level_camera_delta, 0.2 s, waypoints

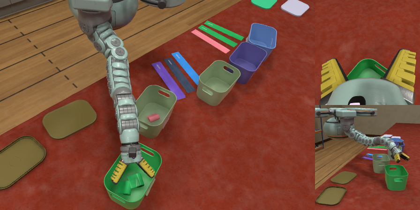R 3 865 364, 16 56 -81, -96 -12 -26, 87. Camera 1099, 8 78 63, 100 -10 0

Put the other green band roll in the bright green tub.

done
